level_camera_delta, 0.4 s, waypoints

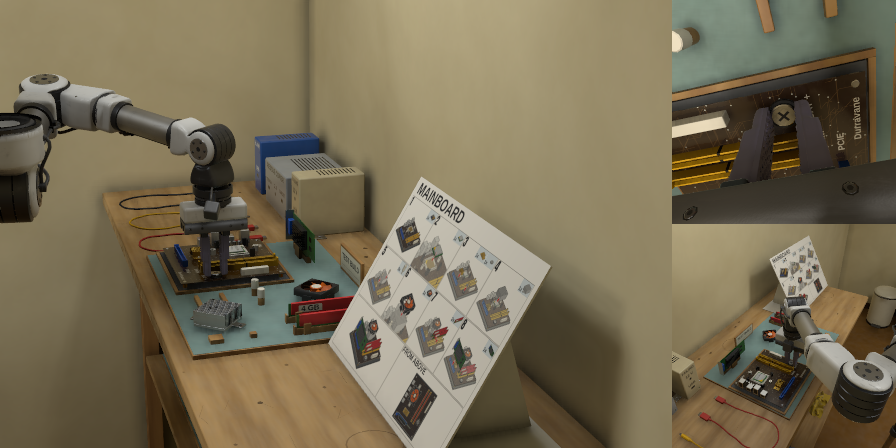R -212 687 1866, 0 100 0, -95 0 -31, 19. Camera 728, 0 31 95, 100 0 0

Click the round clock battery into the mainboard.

R500500500500501500503
